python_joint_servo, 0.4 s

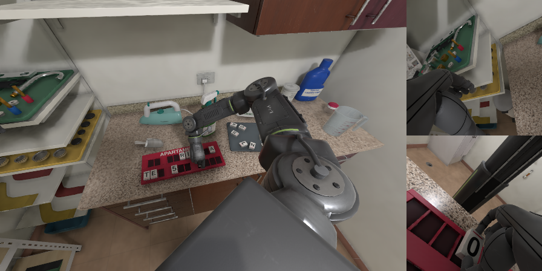R joints 86 54 -120 94 121 -74 -126, 379 -269 946, -1 0 -100, -88 47 1, 23, tips 14 15 91, 14 63 91, 5 38 53, -9 35 47, -18 35 42. L joints 132 43 -115 105 88 -68 62, 547 165 1295, 0 0 -100, -100 0 0, 81, tips 13 10 103, 18 -89 104, 3 -90 105, -11 -90 102, -24 -88 86. Torso joints 856. Base. Head -41 48. Camera 114 -52 1524, 50 -44 -75, -66 -75 0
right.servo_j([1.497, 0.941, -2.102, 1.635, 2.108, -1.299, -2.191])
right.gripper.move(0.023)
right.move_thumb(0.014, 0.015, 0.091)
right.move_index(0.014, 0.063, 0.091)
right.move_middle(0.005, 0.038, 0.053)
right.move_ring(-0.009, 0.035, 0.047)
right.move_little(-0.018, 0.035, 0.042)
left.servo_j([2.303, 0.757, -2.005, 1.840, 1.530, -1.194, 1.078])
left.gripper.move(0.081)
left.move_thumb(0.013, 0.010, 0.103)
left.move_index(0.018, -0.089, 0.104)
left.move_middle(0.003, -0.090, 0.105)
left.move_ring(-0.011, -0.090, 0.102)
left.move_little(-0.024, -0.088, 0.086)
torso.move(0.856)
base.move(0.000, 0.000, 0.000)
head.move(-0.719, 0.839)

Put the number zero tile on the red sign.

right.servo_j([1.493, 0.929, -2.100, 1.625, 2.101, -1.304, -2.203])
right.gripper.move(0.008)
right.move_thumb(0.015, 0.031, 0.086)
right.move_index(0.016, 0.047, 0.085)
left.servo_j([2.302, 0.757, -2.005, 1.839, 1.530, -1.194, 1.077])
head.move(-0.717, 0.839)
